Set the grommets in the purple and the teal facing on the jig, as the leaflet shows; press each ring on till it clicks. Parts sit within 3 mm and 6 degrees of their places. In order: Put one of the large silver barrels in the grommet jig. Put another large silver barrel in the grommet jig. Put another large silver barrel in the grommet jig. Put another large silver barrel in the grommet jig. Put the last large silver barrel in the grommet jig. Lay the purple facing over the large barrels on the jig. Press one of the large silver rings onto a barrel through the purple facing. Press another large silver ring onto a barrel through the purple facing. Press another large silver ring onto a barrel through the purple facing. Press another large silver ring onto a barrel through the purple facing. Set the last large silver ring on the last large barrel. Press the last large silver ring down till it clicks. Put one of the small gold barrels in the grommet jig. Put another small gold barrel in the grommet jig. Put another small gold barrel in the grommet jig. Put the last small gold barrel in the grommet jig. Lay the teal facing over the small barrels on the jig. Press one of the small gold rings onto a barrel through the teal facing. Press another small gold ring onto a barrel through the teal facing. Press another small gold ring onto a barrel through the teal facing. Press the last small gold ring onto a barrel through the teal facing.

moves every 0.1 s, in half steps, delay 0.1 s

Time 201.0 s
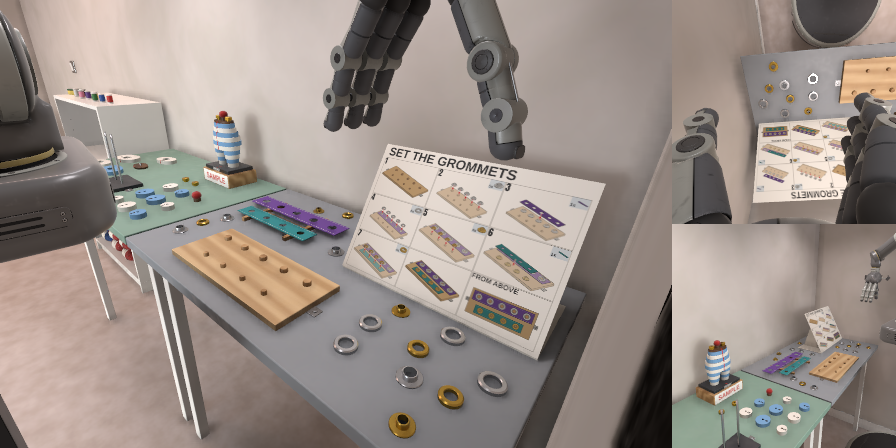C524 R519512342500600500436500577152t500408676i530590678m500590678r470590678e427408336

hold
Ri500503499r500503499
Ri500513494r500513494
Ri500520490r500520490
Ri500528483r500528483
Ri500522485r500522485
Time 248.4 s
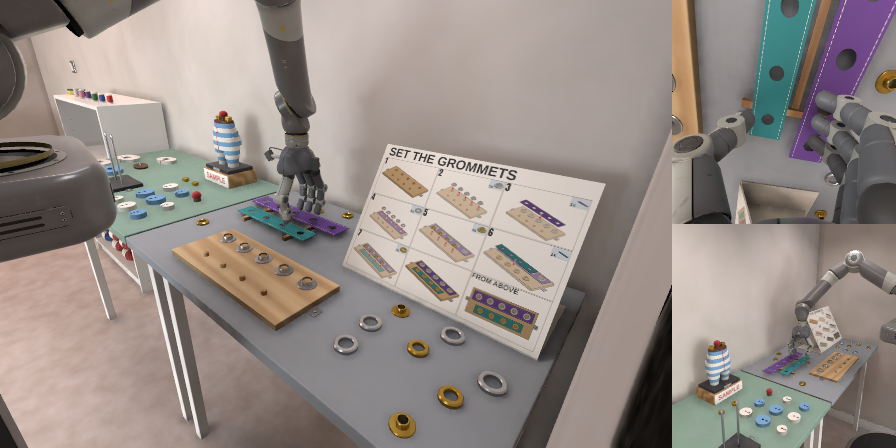C524 R475591478500600500555501583069t500452676i530545678m500544678r470544678e466455407

R491500559501510498500
R489500558503510499500
R491504555502510501500
R493506549500508500500
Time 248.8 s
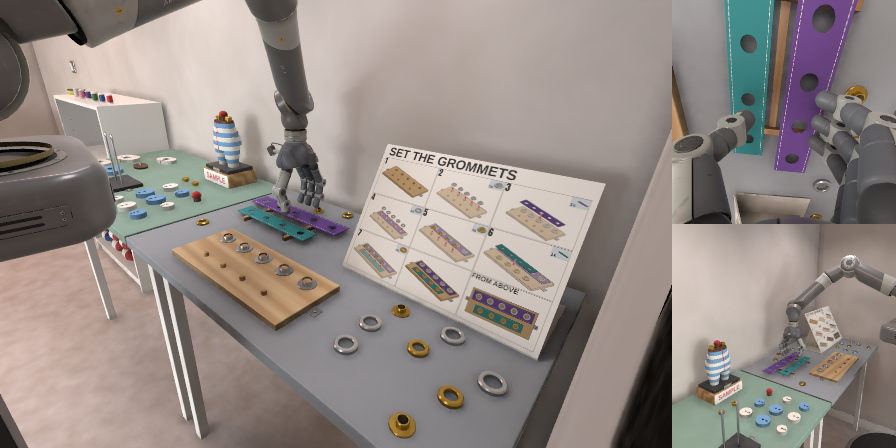C524 R473591491500600500562500579069t500452676i530545678m500544678r470544678e463461414

R494508543501506498500
R493512533501506498500
R497514521500506500500
R500512512
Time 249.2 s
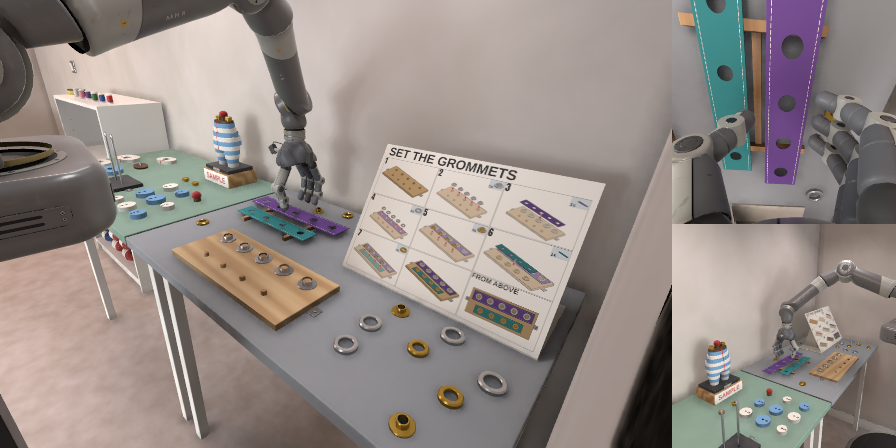C524 R471594501500600499567501574069t500452676i530545678m500544678r470544678e459469422

R500508504
R499504502503500499500
R500500500
hold
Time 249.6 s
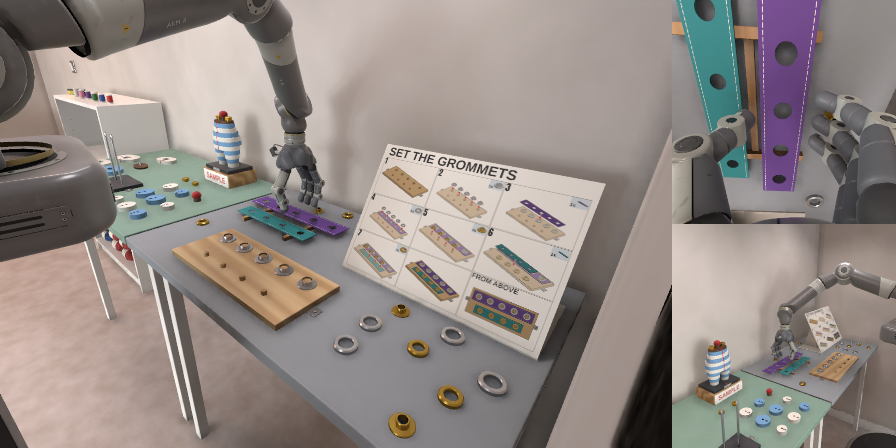C524 R471595503500600500567500574069t500452676i530545678m500544678r470544678e459470422

hold
R500508500
R500518500
R498524499
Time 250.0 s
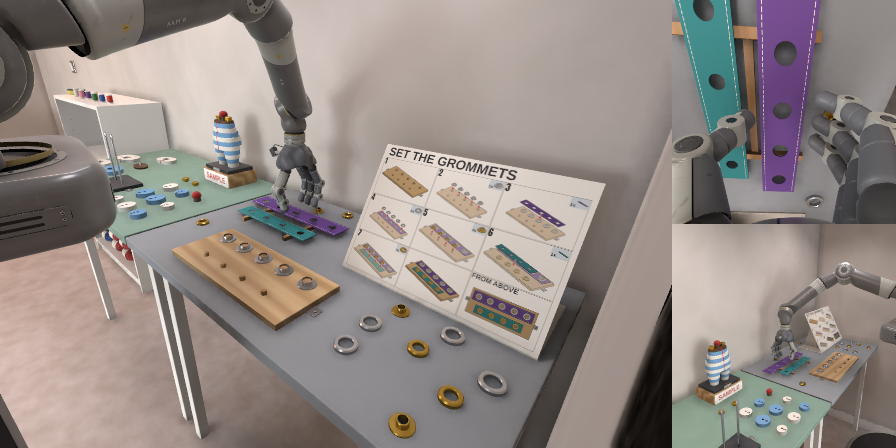C524 R471596503500600500567500574069t500452676i530545678m500544678r470544678e460470422

R500524500
R504518505
R509510508
R510504510
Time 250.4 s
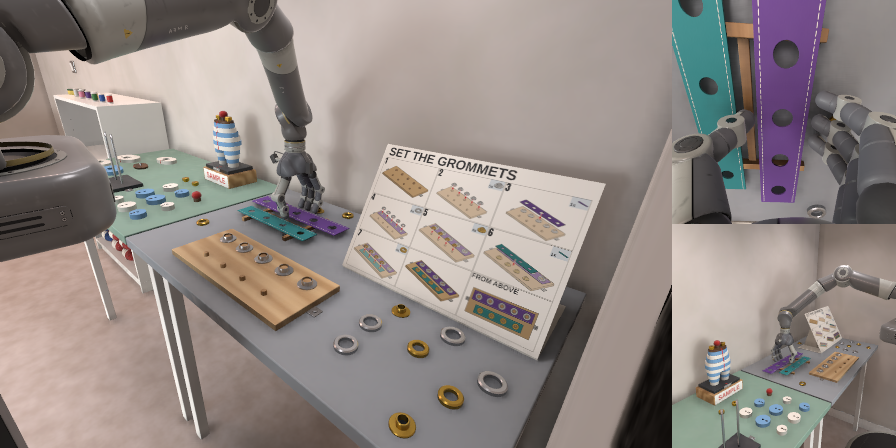C524 R472601503500600500567500574069t500452676i530545678m500544678r470544678e460474424

R512502511
R510500510
R509502508t500501499
R504504505
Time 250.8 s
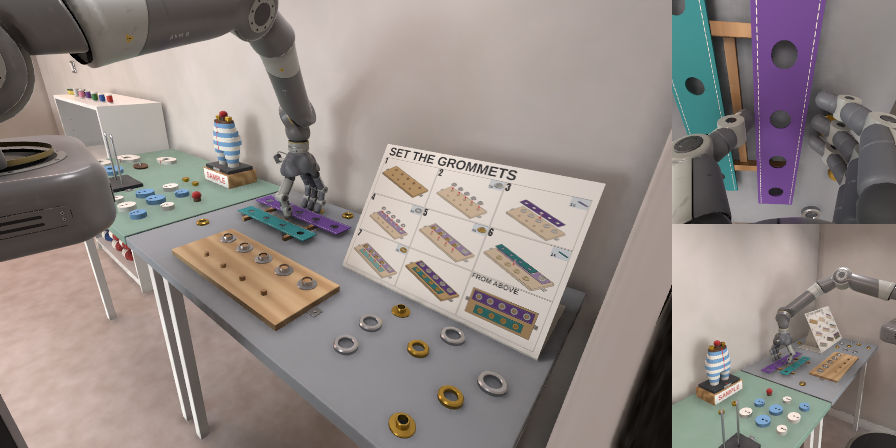C524 R474601506500600500567500574069t500452676i530545678m500544678r470544678e459477425

R500506500
hold
hold
hold
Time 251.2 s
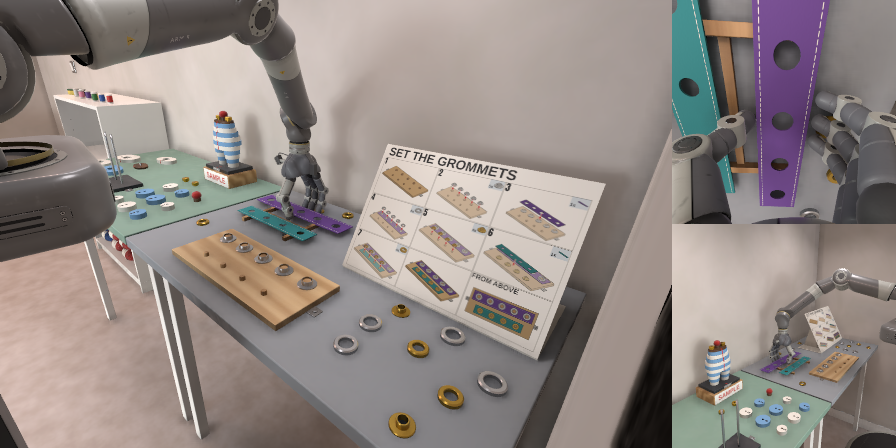C524 R474602506500600500567500574068t500453675i530545678m500544678r470544678e459478425

Rt500504501i500496500m500496500r500496500
Rt500505501i500495500m500495500r500495500
Rt500505500i500495500m500495500r500495500
Rt500505500i500495500m500495500r500495500
Rt500501500i500499500m500499500r500499500
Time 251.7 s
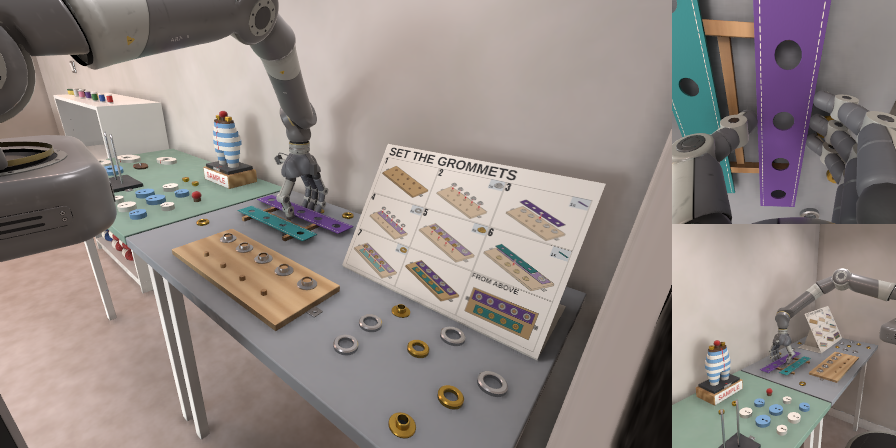C524 R474602506500600500567500574061t500456676i530541678m500541678r470540678e459478425

Rt500505499i500498499m500498499r500498499
Rt500509498i500497499m500497499r500497499
Rt500512498i500495499m500495499r500495499
Rt500511498
R500494500m500494499
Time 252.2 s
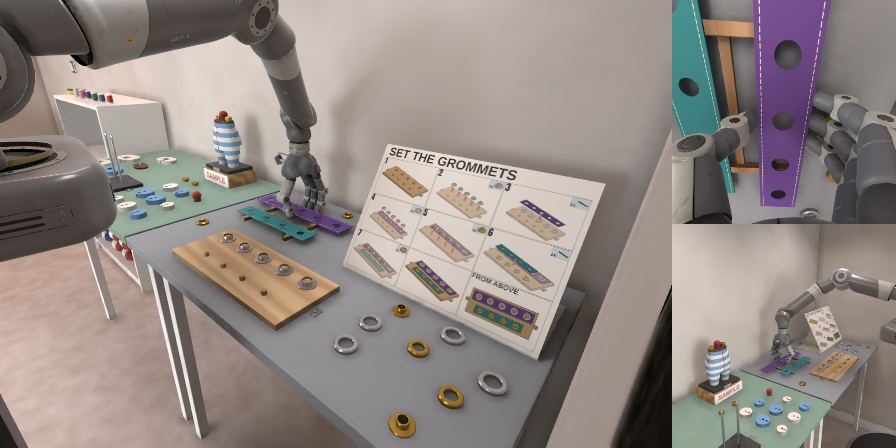C524 R474602506500600500567500574060t500457676i530541678m500540678r470540678e459478425

R500486500
R500472500
R499462495
R491462467
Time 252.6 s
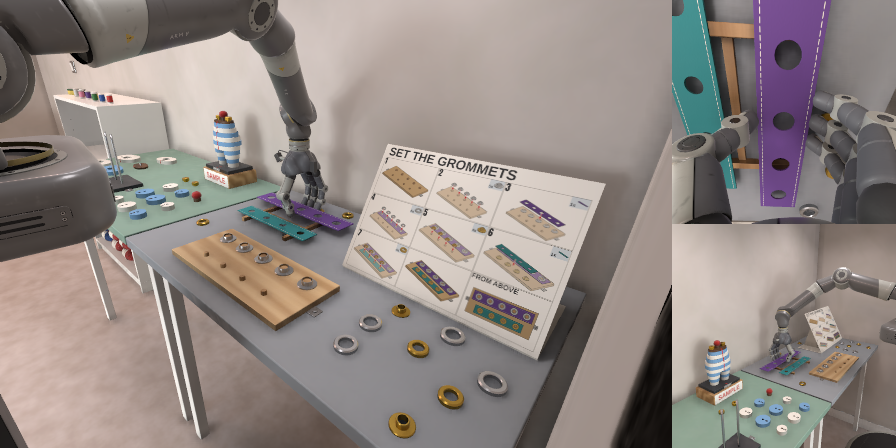C524 R474599506500600500567500574060t500458676i530541678m500540678r470540678e459475424

R480472435e514436460
R473484415e516434452
R472494405
R474500402
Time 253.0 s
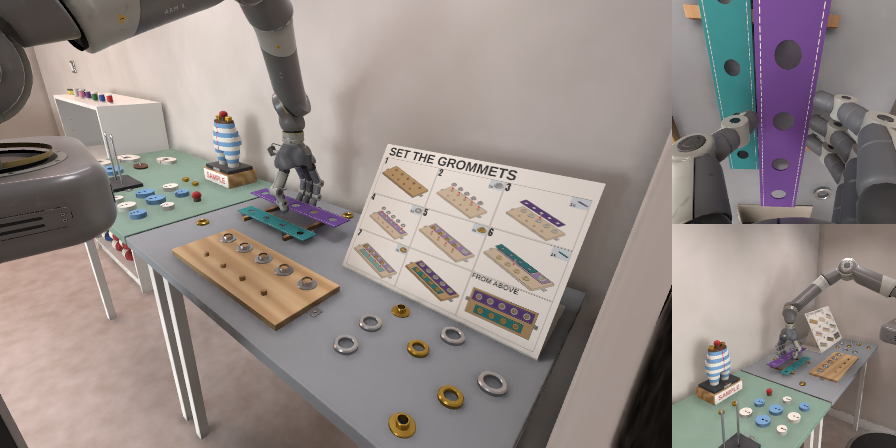C524 R471593494500600501567499574060t500458676i530541678m500540678r470540678e461462416

R476500401
R478498399
R480500398
R483500398
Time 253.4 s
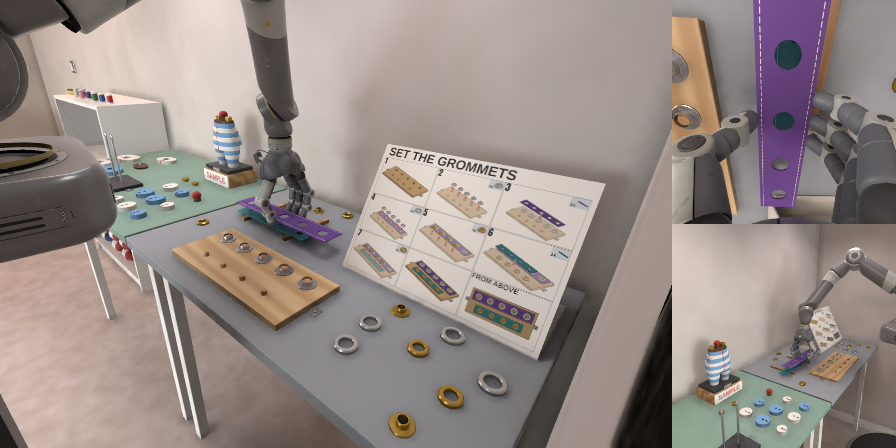C524 R465593472501600501567499574060t500458676i530541678m500540678r470540678e461449406

R485500399
R485500399e498464460
R485502401
R488504410
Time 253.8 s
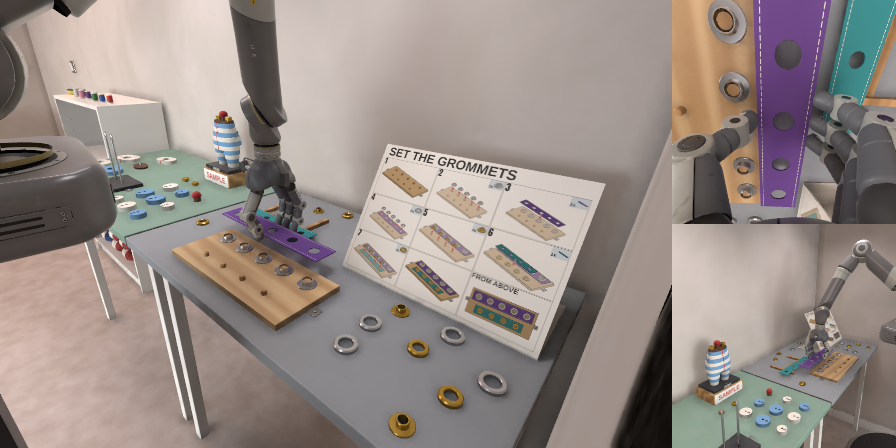C524 R461593449500600501567499574060t500458676i530541678m500540678r470540678e460439397

R488506426
R491510451
R496512475
R499508490
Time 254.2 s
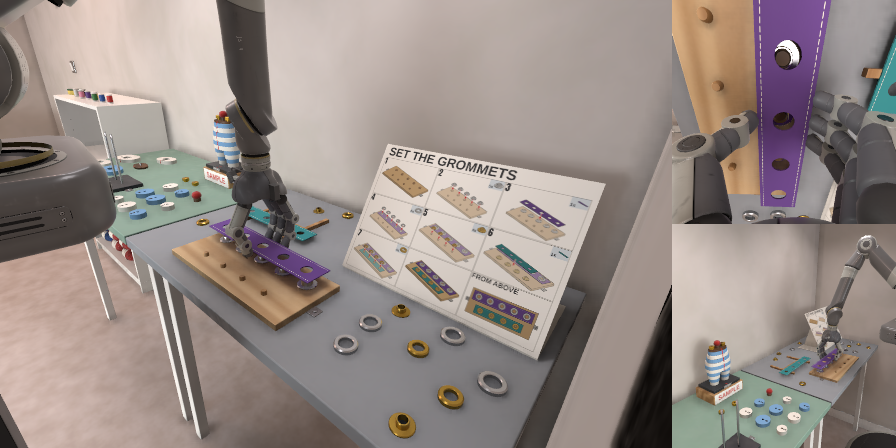C524 R459594433500600501567499574060t500458676i530541678m500540678r470540678e458434394

hold
R500500500
hold
hold
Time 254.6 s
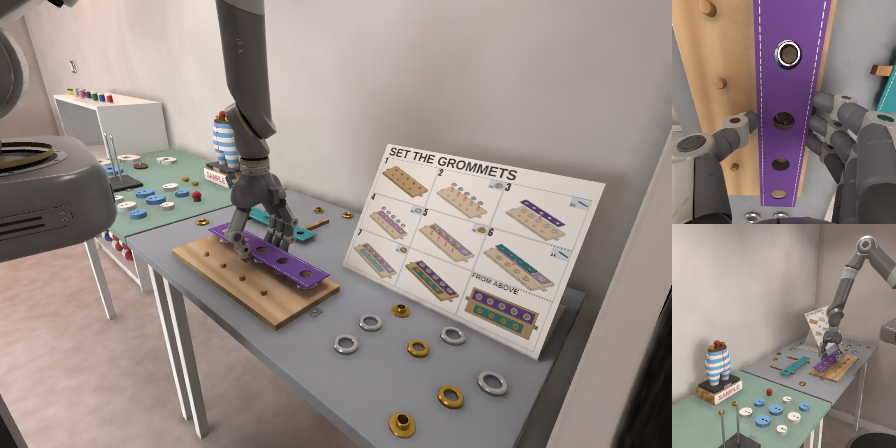C524 R459596432500600500567500574060t500458676i530541678m500540678r470540678e458435394

R502504501
R503510502
R502514504
R499514502
R498510499
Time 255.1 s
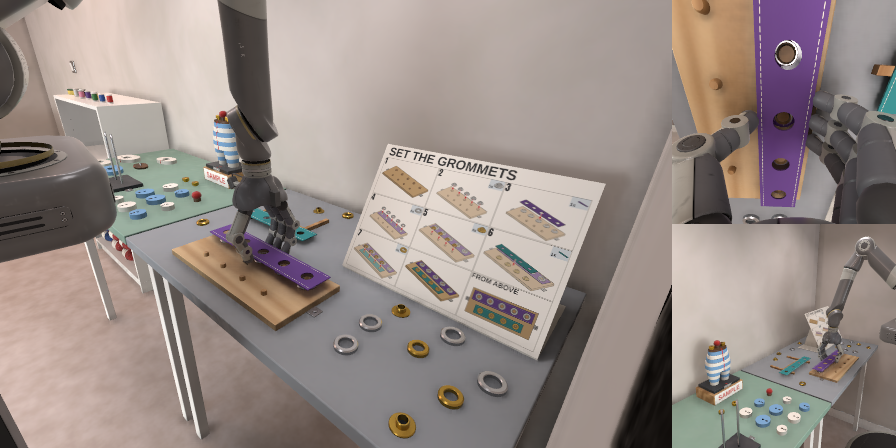C524 R459598432500600500568500574060t500458676i530541678m500540678r470540678e459437396

R501506498
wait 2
R500504500t500505500i500497500m500497500r500497500
Rt500501500i500499500m500500501r500500501
Rt500498500i500502500m500502500r500502500
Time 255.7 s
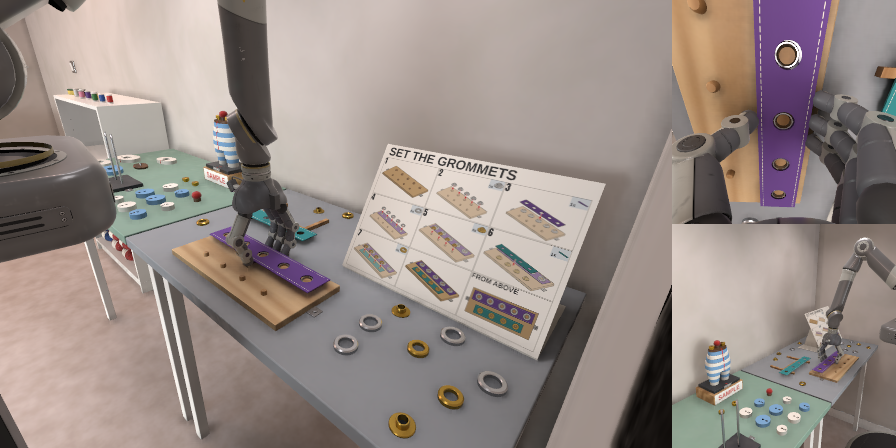C524 R459599432500600500567500574060t500457676i530541678m500540678r470540678e458437397

Rt500497500i500503500m500503500r500503500
Rt500497500i500504500m500504500r500504500
hold
Rt500497500m500503500r500503500
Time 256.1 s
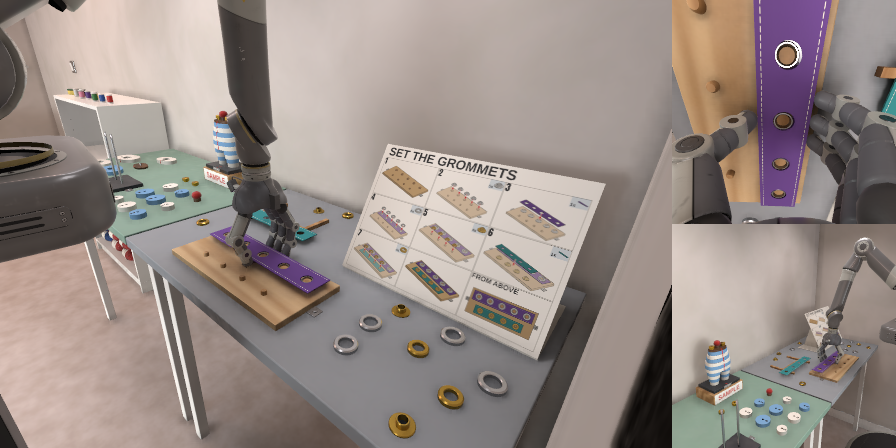C524 R459599432500600500567500574064t500455676i530544678m500542678r470542678e458437397

Rt500497500i500501500m500503500r500503500
R501500498t500497500m500503500r500503500
R501494498t500497500m500503500r500503500
R500480500t500499500m500501500
R500468500r500501500
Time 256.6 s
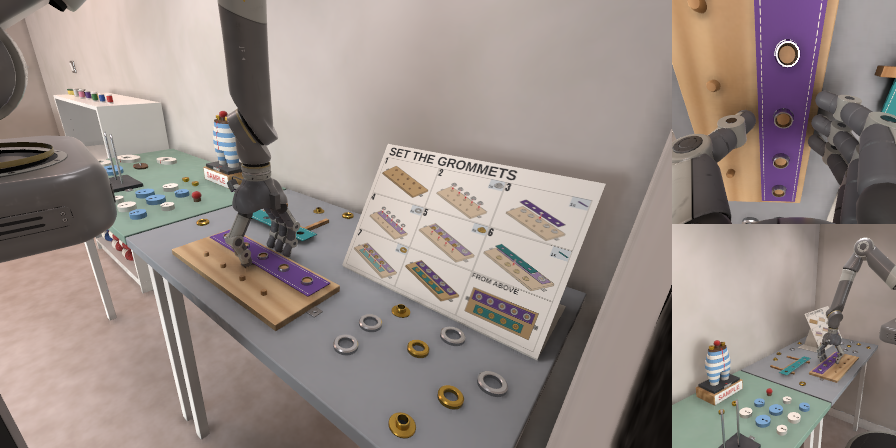C524 R459598432500600500567500574069t500453676i530545678m500545678r470545678e458437397

R500466500r500499500
R500476500r500499500
R500486500
hold
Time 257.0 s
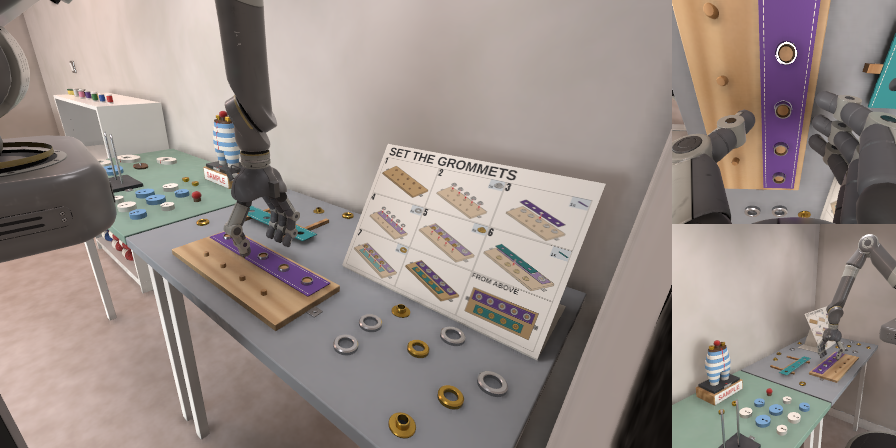C524 R459592432500600500567499574070t500453676i530545678m500545678r470545678e457432391

hold
hold
Rr500501501
Rt500494503i500511502m500506502r500512502
Rt500479505i500532502m500521504r500535501
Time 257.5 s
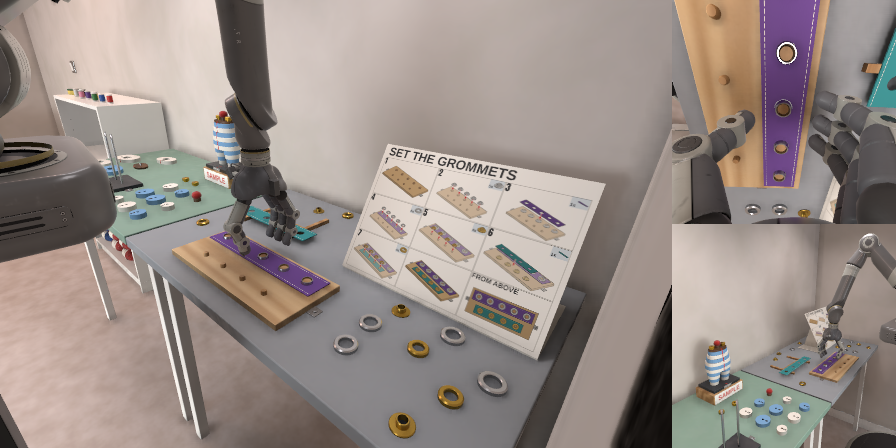C524 R459591432500600500567500574070t500453676i530545678m500545678r470545678e457432391

Rt500464503i500553495m500531503r500555494
Rt500461498i500559484m500537498r500557484
Rt500474496i500547479m500526496r500541482
Rt500486496i500524486r500520488
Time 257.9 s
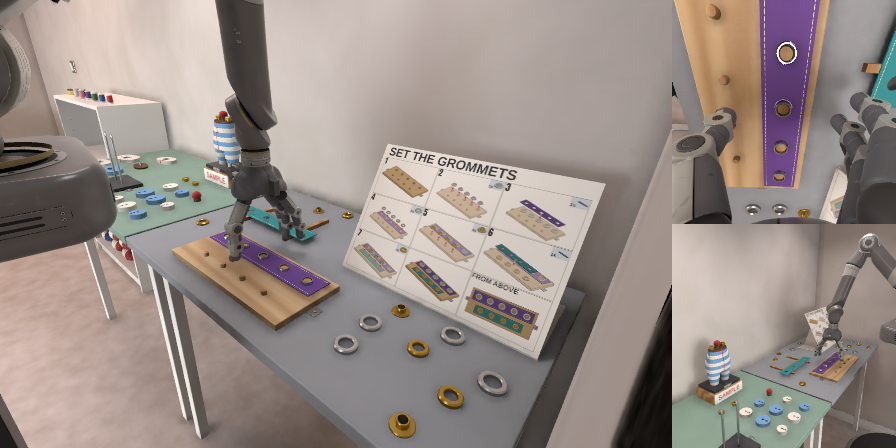C524 R459591432500600500567500574131t500422680i530595675m500576681r470597675e457432391

Ri500514489r500513491
Rr500509493
Rt500502499m500496500
R501500498t500511499m500488500
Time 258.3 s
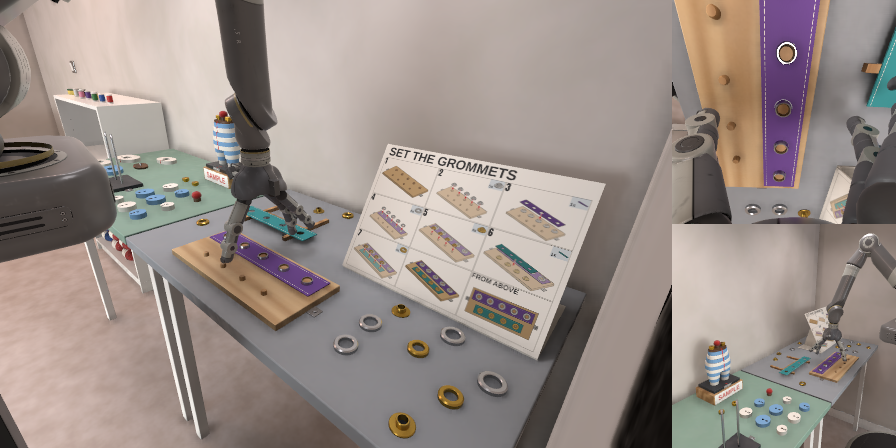C524 R459591432500600500567500574152t500408676i530623659m500590678r470622659e457432391

R502500497500498500500m500488500
R504500493t500510499m500489499
R508500491500498500500t500508500m500489500
R511500485500496500500t500508500m500488500
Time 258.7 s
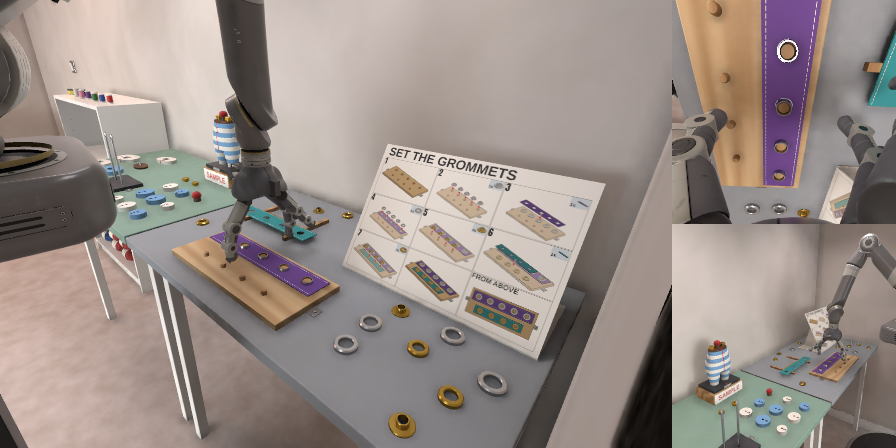C524 R460591431500600500567500574131t500421676i530624657m500575678r470622659e458432390

R513500482500496500500t500507500m500488500
R516500477500496500500t500507500m500488500
R518500473500494500500t500507500m500488500
R521500471500494500500t500508500m500488500
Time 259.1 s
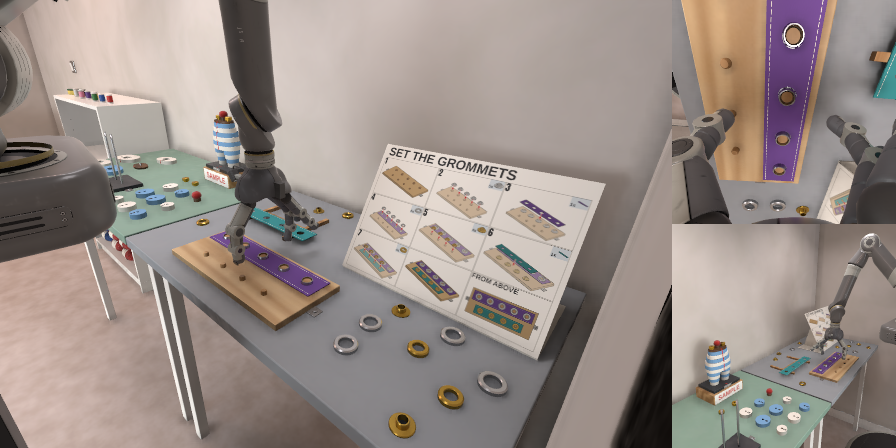C524 R463591427500600500564500577108t500429676i530624657m500560678r470622659e460431386

R524500467500494500500t500509500m500488500e517500471
R526500464500494500500t500509499m500488494
R526500464500494500500t500510500m500488489
R526500464498492499500t500510500m500487483
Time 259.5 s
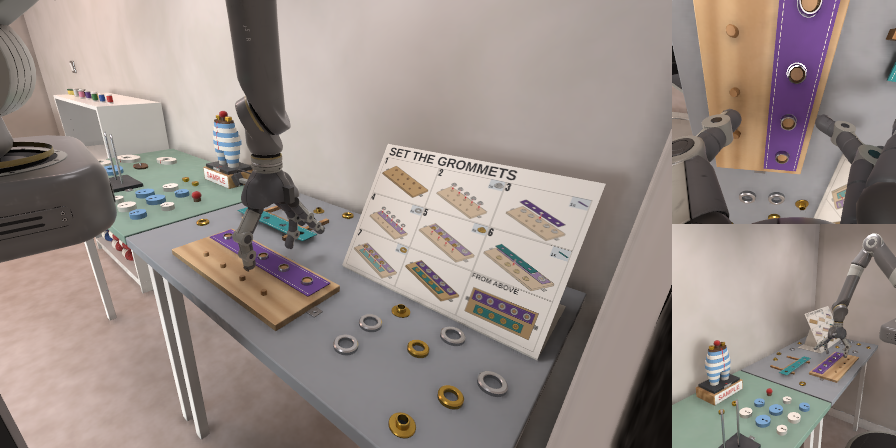C524 R468591419500600501560499580083t500438676i530624657m500544675r470622659e463431380

R526500464498492499500t500510500m500496492
R526500464500494500500t500510500m500496493
R527500462500494500500t500511493
R527500462500492500500t500512488
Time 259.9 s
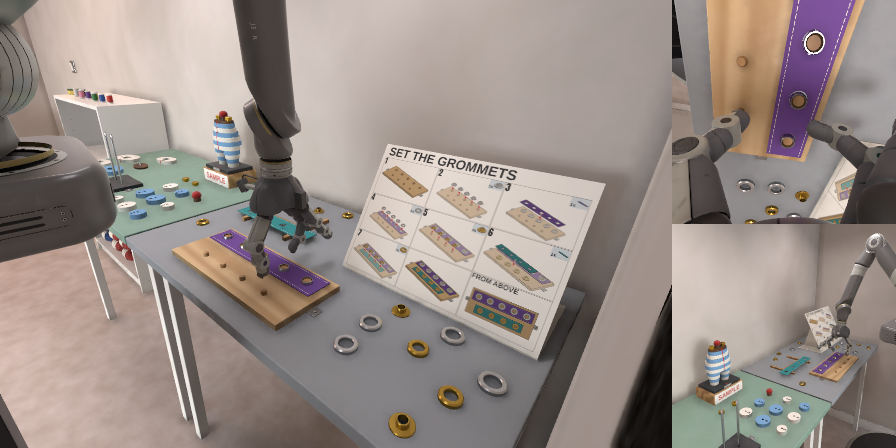C524 R474591411500600500556500583063t500449676i530624657m500535662r470622659e465431373

R526500464500492500500t500512484
R526500464500494500500t500510492i500500501m500496498
R526500464500494500500t500509501i500495504m500488495r500499500
R526500464498492499500t500498502i500499500m500501500r500503497
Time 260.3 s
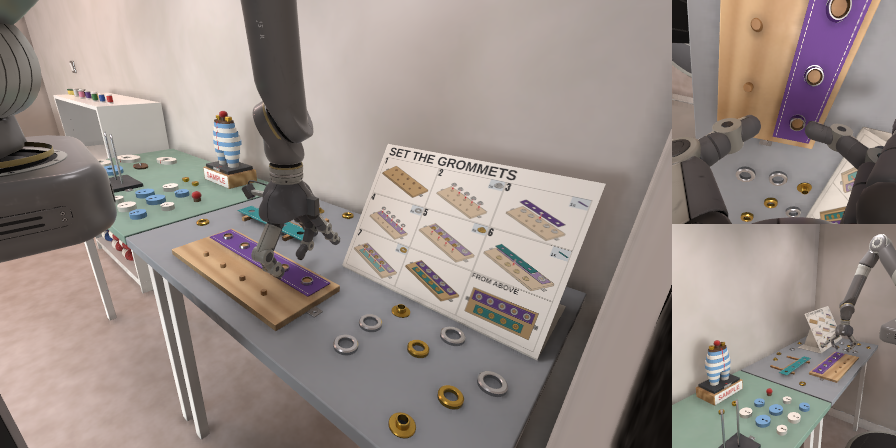C524 R479591404500600501551499586047t500463662i530625657m500533660r470622659e467431368

R526500464498492499500t500499495
R527500465500494500500i500503497r500503497
R527500462500494500500i500503497r500503497
R527500462500492500500t500499499r500503497e510506459
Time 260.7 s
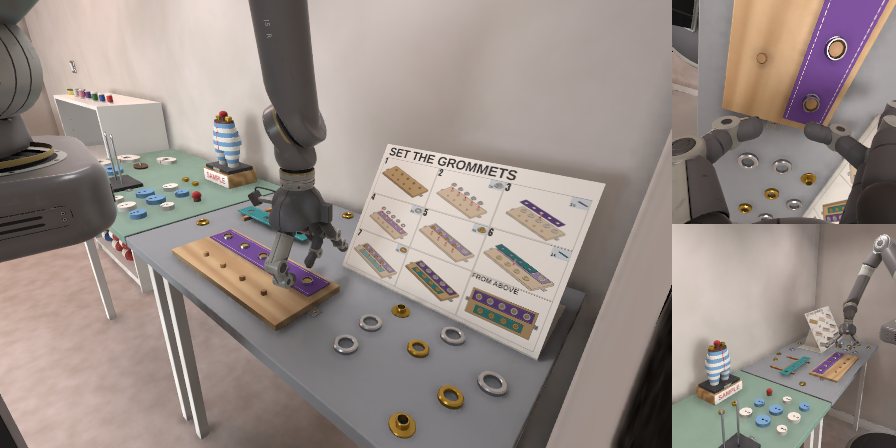C524 R486591395500600500546500589046t500464658i530618663m500534660r470620661e469431358

R526500464500492500500i500503497r500503497e508506458
R526498464500494500500e505504464
R526498464498494499500i500505496r500506495e506504466
R527500465498492499500r500507494e506506466
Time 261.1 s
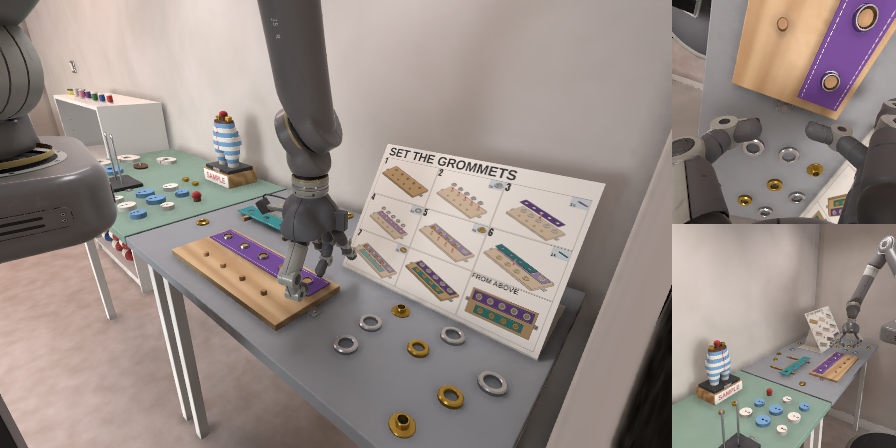C524 R490591388500600501541500591047t500463658i530616665m500534660r470618663e471432351

R527500465500492500500e503506467
R526500464500494500500i500505496
R524500463500494500500i500505496
R525502466500492500500
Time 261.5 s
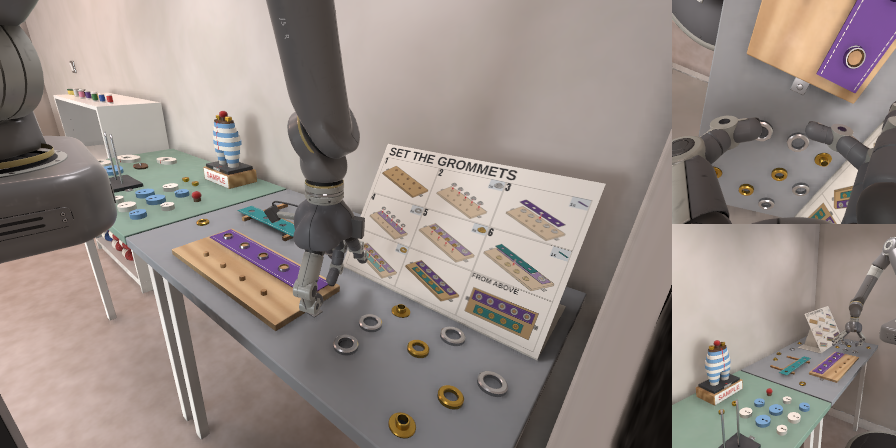C524 R496591380500600500536500593047t500463658i530621660m500534660r470624658e471433344

R525506466500492500500
R523510469500494500500
R520512473500494500500i500502498
R518516476498494499500
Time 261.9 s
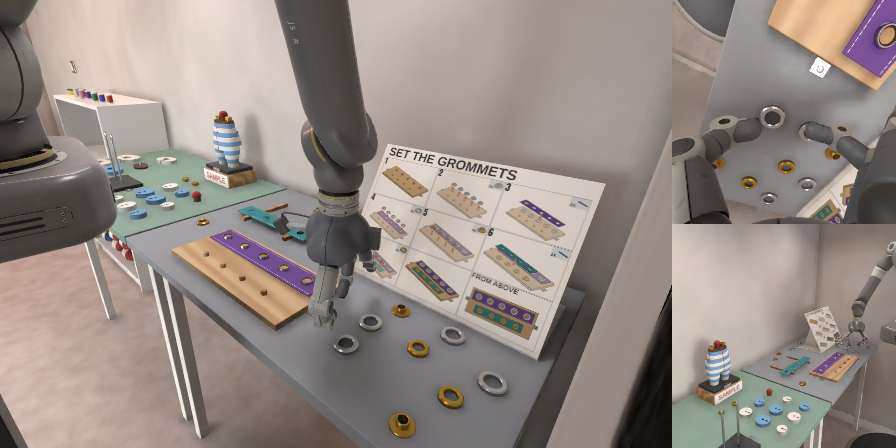C524 R502593372500600501530500595047t500463658i530623659m500534660r470624657e473436337

R514520480498496499500
R510522487500496500500
R505520491500496500500i500503497
R503516495
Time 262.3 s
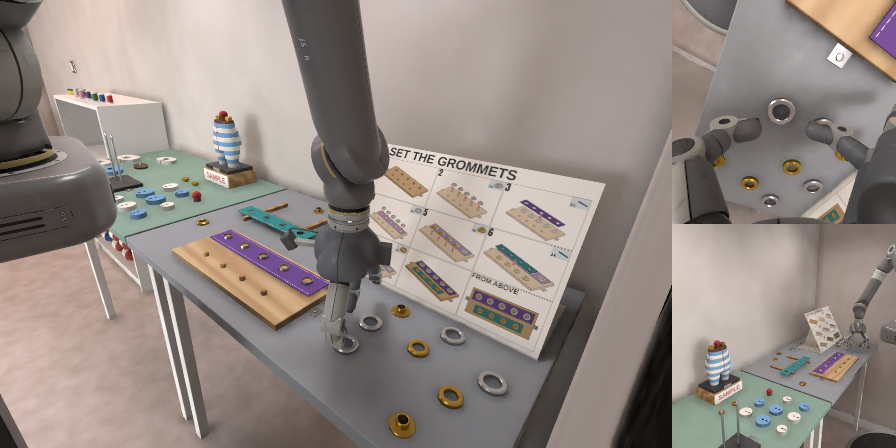C524 R505597368499600500526500596047t500463658i530623659m500534660r470624657e475439335

R501514498500498500500
R500510500
hold
R500502500
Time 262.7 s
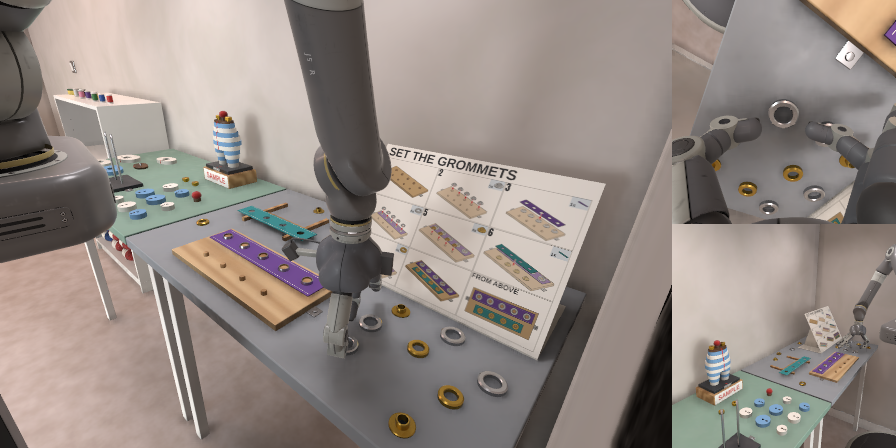C524 R505600367499600500525500597047t500463658i530622659m500534660r470624657e477442335

hold
hold
hold
R500508500
R500518500
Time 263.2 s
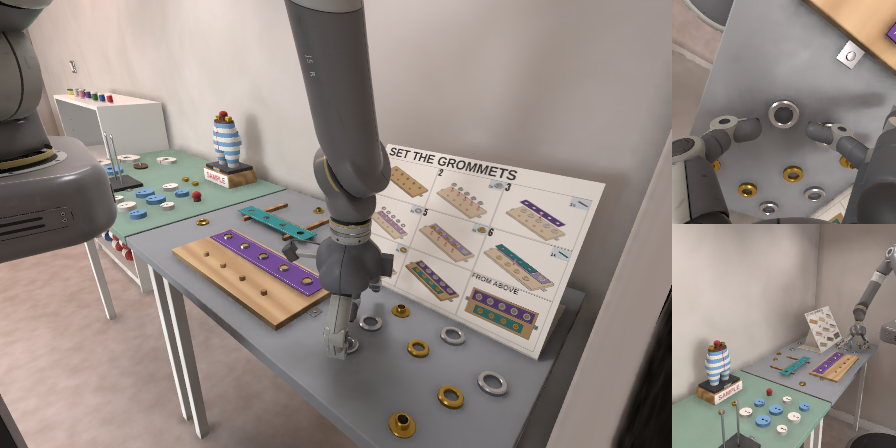C524 R505600367499600500525500597047t500463658i530622659m500534660r470624657e478442335

R500526500
R500528500
R499522502
R498516499e509510505
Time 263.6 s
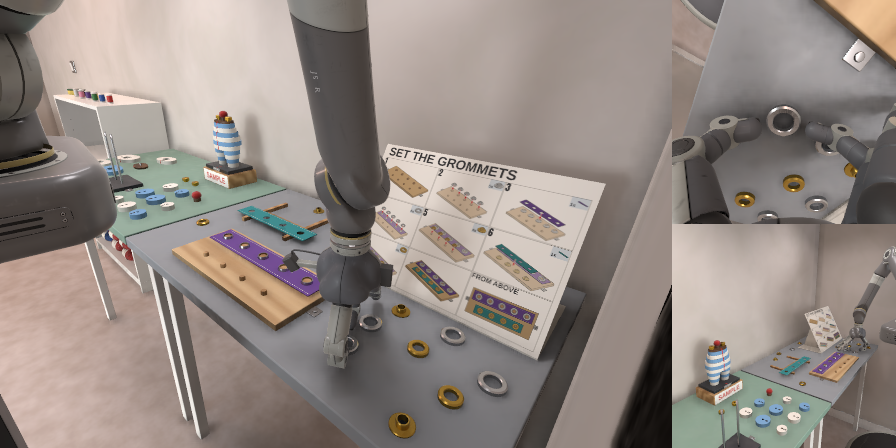C524 R505606367499600500525500597047t500463658i530622659m500534660r470624657e481446338

Re503506502
R500502500
hold
hold
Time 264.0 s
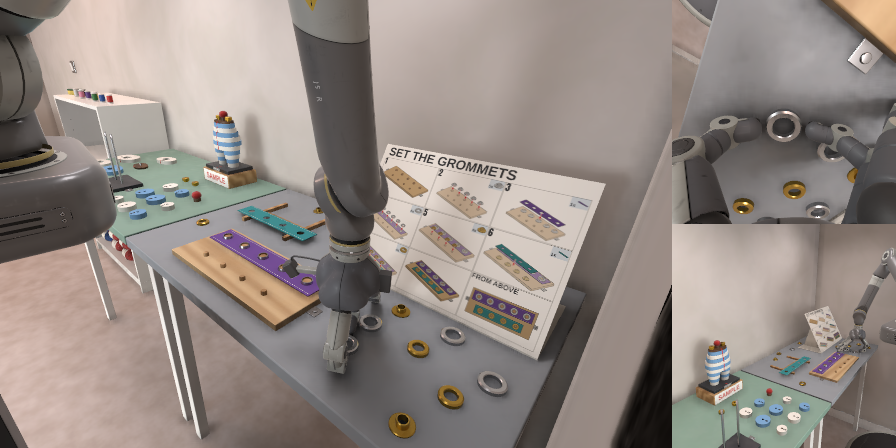C524 R505607367499600500525500597047t500463658i530622659m500534660r470624657e482447338

Rt500504500i500502498m500495501
hold
hold
Rt500506500m500495500
Rt500506500m500495500
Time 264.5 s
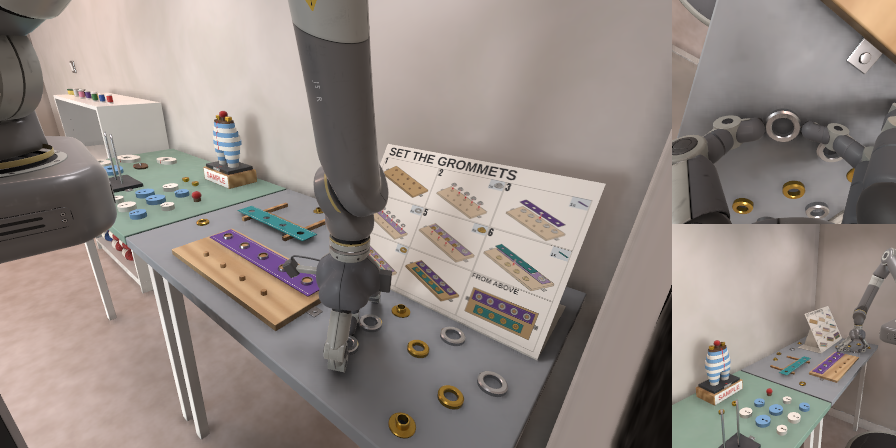C524 R505607367500600500525500597040t500467658i530621660m500530660r470624657e482447338

Rm500495500
Rt500499500m500499500
Rt500500499i500500499m500496499r500497502
R500500500i500497502m500496498r500494505
R500494500t500502499i500496503r500493506
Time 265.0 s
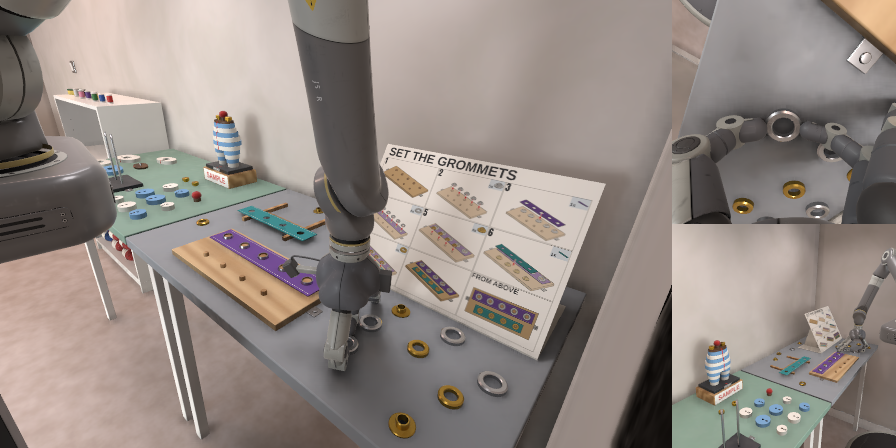C524 R505607367500600500525500597035t500469658i530621661m500528660r470624658e482447338

R500486500t500503499i500497503m500496499r500496503
R498478499i500499501r500498502
R494464506i500500499
R486448517500504500500t500503499
